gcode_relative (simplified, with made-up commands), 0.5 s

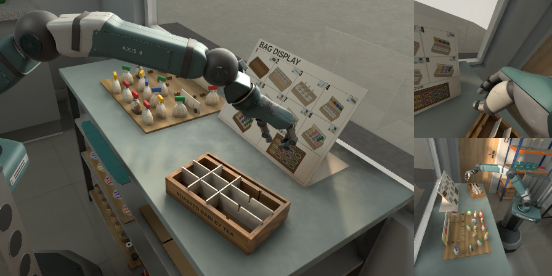R -8 -756 178, 26 -21 -94, -49 -87 5, 18, tips 15 31 124, 21 63 125, 4 64 125. Base. Camera -666 -535 642, 82 -7 -57, -5 -100 5

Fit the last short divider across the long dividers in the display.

G91 G1 X1.1 Y-0.1 Z-0.1 A0.0 B0.0 C0.0 S18.0
M100 (base) -94.2 -12.2 15.0
